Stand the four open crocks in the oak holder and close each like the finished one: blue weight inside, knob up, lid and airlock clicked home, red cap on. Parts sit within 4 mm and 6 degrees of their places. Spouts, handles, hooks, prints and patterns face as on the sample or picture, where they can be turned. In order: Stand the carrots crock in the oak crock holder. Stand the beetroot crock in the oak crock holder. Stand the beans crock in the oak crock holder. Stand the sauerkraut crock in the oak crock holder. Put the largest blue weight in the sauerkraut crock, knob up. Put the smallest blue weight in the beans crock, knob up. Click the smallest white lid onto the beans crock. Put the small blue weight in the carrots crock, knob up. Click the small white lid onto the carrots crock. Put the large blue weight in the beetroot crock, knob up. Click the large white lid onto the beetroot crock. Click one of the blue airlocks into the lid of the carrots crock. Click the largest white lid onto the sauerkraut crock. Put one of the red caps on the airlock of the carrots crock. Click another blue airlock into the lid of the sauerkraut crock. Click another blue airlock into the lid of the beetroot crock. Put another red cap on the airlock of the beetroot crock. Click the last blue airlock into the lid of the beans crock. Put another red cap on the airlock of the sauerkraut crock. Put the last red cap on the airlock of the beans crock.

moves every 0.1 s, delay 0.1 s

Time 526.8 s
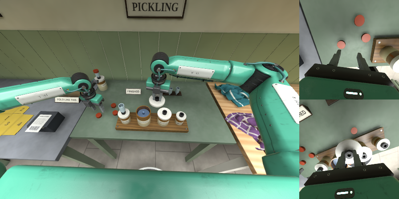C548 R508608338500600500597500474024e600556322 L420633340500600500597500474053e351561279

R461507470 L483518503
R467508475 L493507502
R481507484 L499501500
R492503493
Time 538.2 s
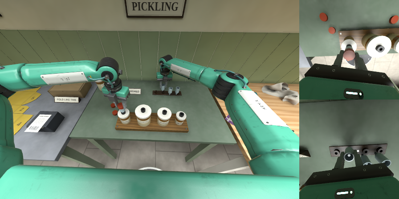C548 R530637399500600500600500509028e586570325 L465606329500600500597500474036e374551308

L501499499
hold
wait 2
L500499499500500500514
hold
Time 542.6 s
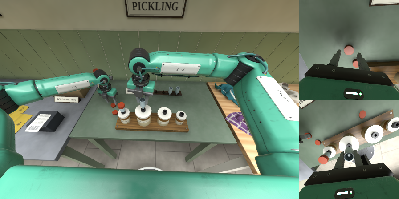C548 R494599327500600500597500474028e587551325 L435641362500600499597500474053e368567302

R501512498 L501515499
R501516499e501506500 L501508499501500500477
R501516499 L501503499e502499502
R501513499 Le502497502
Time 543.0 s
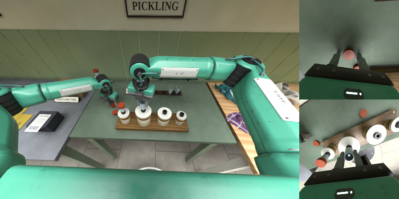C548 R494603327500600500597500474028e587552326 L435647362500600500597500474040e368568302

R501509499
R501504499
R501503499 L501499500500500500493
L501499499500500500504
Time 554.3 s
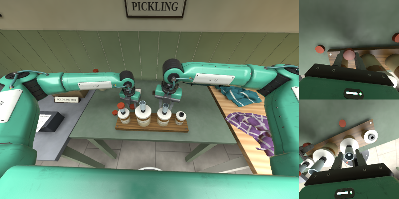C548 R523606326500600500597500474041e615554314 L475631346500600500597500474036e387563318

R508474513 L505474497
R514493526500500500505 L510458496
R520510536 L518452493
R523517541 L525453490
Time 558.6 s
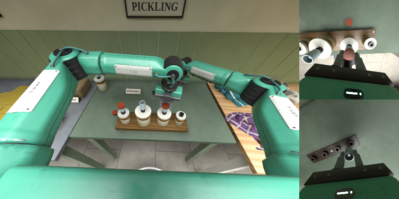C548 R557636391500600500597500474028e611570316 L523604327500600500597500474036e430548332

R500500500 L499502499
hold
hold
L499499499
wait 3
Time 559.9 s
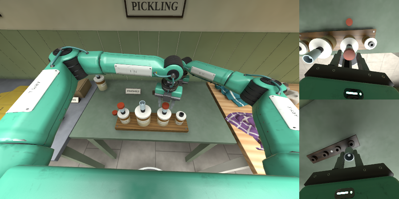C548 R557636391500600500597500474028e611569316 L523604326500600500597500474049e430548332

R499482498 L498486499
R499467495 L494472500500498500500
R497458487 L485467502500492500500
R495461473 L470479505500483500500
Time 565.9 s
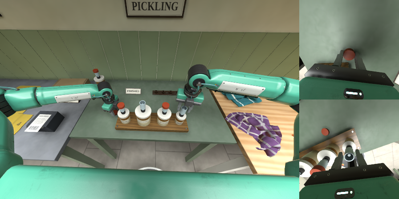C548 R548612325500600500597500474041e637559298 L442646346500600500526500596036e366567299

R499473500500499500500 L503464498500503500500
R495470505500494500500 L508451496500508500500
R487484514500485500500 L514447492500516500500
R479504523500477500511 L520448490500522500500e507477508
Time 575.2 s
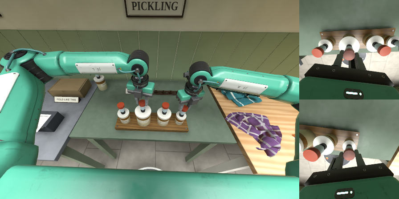C548 R548609325500600500597500526036e636558298 L493599328500600500597500474036e400547324

hold
hold
hold
R499497499 L499497499
R499493499 L499493499
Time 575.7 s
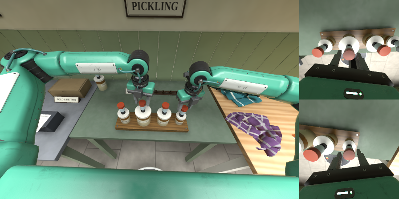C548 R548609325500600500597500526049e637558298 L493599328500600500596500474049e400546324

R502481498 L497481499
R506468498 L493468498
R519467496 L480467498
R533474494500501499540 L465475498500500500540
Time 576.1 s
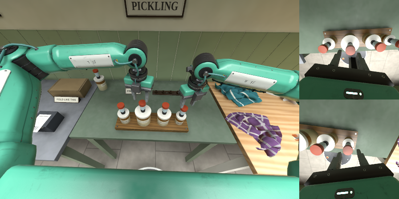C548 R552598325500600500597500526049e639554295 L489588328500600500596500474049e397542322

R542482494500501499540 L456483498500500500540
R546488494500500500540 L452488499500500501540e459499474
R546497493500500500540e527502458 L453496499500500501527e460504473
R543505493500500500540e523503461 L457504498e465509474
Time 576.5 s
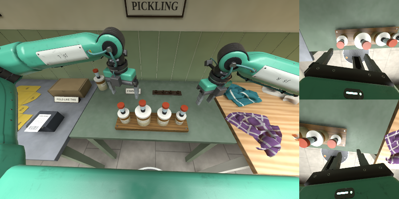C548 R571593323499600500597500525049e651553278 L470583328500600500596500474110e379541311

R530507495500500499540 L469507498e475509481
R515505497500500499540 L483506499e487507490
R506502499500500499521 L493503500e494503496
R502501500500500500500
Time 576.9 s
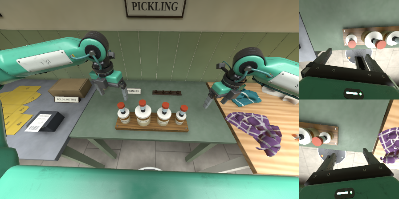C548 R580596321500600500597500525099e656555269 L461586328500600500596500474110e372544305

L500499499500500500500
hold
hold
hold
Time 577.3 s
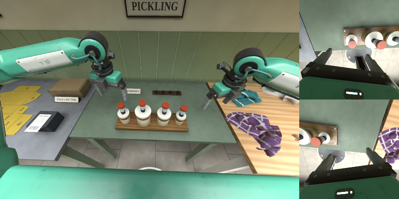C548 R580596321500600500597500525110e656555269 L461586328500600500596500474110e372544305

R499499499
hold
hold
hold
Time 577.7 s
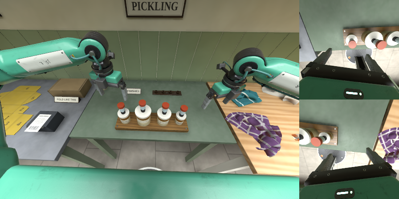C548 R580596321500600500597500525110e656555269 L461586328500600500596500474110e372544305

hold
hold
hold
hold
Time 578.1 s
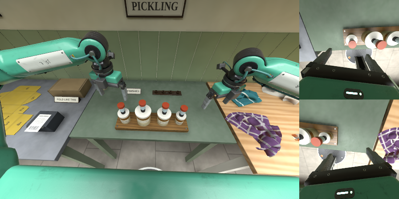C548 R580596321500600500597500525110e656555269 L461586328500600500596500474110e372544305

done
